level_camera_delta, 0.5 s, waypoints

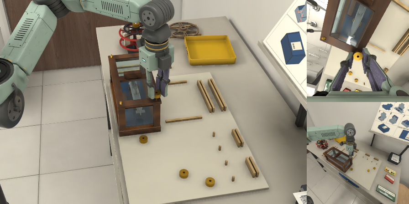R 9 726 961, 0 100 0, 81 0 59, 24. Base. Camera 891, 0 62 78, 100 0 0

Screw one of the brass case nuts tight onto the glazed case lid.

R500512500500501500476 B500500500
